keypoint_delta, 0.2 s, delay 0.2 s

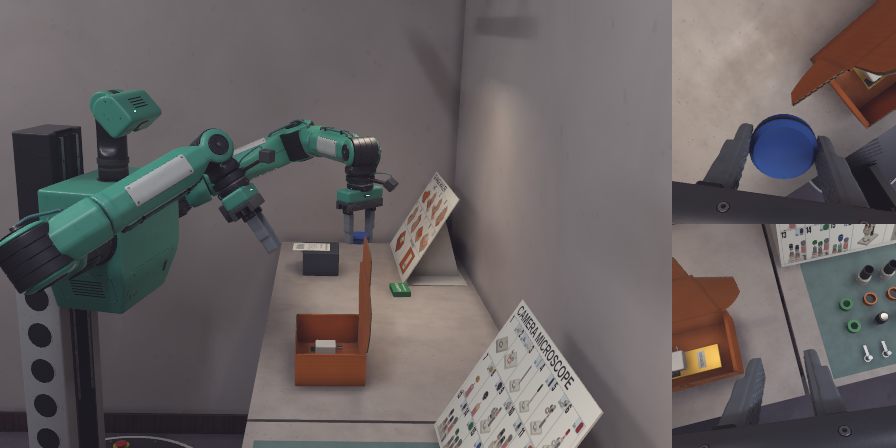R -113 412 1394, 57 81 -13, -8 -10 -99, 34. L 66 508 1794, 0 100 0, -76 0 -65, 53. Base. Camera 757, 1 26 97, 100 -2 0

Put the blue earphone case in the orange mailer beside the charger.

R500500500 L436491426517499489479500510 B500500500
